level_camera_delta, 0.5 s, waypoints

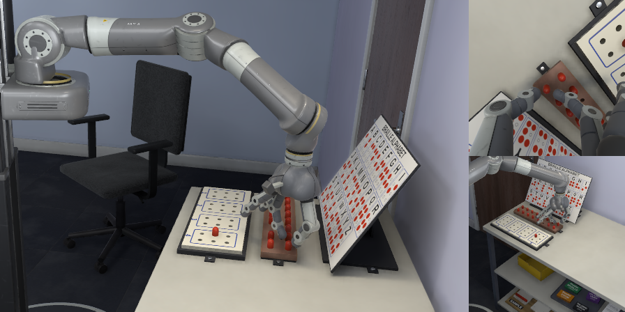R 166 547 1068, 0 100 0, -64 0 77, 23, tips 0 -24 175, 30 125 157, 0 22 178, -30 125 157. Camera 1426, 2 32 95, 100 -7 0

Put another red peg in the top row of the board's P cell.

R500510500500500500501t500500500i500500501m500500500r500499500
